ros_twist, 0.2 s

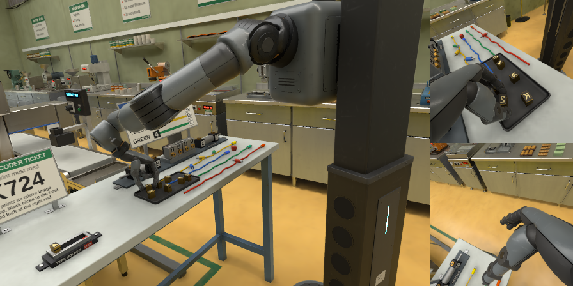R 502 -293 348, 43 60 -68, 49 -78 -38, 96, tips 17 -13 122, 29 106 123, 6 107 125, -18 107 121. L 398 447 30, -36 5 -93, -10 99 10, 14, tips 17 -25 124, 25 -67 125, 6 -44 75, -13 -40 66. Base. Camera -502 706 445, 82 -49 -30, -53 -84 -8

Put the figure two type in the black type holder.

right_twist: {linear: {x: 0.000, y: 0.000, z: 0.000}, angular: {x: 0.00, y: 0.00, z: 0.00}}
right_gripper: {position: 0.096}
right_thumb: {thumb_x: 0.000, thumb_y: 0.000, thumb_z: 0.000}
right_index: {index_x: 0.000, index_y: 0.000, index_z: 0.000}
right_middle: {middle_x: 0.000, middle_y: 0.000, middle_z: 0.000}
right_ring: {ring_x: 0.000, ring_y: 0.000, ring_z: 0.000}
left_twist: {linear: {x: 0.001, y: 0.002, z: -0.009}, angular: {x: 0.00, y: 0.00, z: 0.00}}
left_gripper: {position: 0.008}
left_thumb: {thumb_x: 0.000, thumb_y: -0.012, thumb_z: 0.000}
left_index: {index_x: 0.000, index_y: 0.000, index_z: 0.000}
left_middle: {middle_x: 0.000, middle_y: 0.000, middle_z: 0.000}
left_ring: {ring_x: 0.000, ring_y: 0.000, ring_z: 0.000}
cmd_vel: {linear: {x: 0.000, y: 0.000}, angular: {z: 0.00}}
